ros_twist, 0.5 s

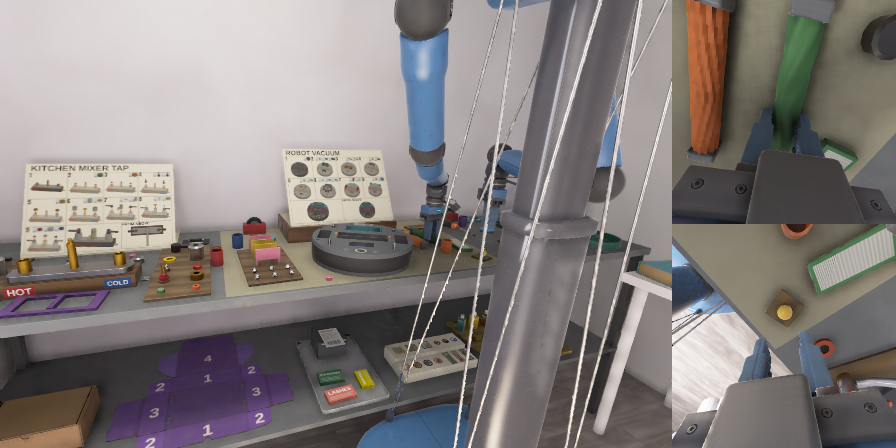R 264 -216 127, 1 0 -100, 91 -42 1, 33. L 462 -137 24, 0 0 -100, 19 -98 0, 26. Base. Camera -625 632 422, 91 -32 -28, -32 -95 4

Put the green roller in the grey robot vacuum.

right_twist: {linear: {x: 0.000, y: 0.000, z: 0.000}, angular: {x: 0.00, y: 0.00, z: 0.00}}
right_gripper: {position: 0.033}
left_twist: {linear: {x: -0.001, y: 0.004, z: 0.140}, angular: {x: 0.00, y: 0.00, z: 0.03}}
left_gripper: {position: 0.014}
cmd_vel: {linear: {x: 0.000, y: 0.000}, angular: {z: 0.000}}
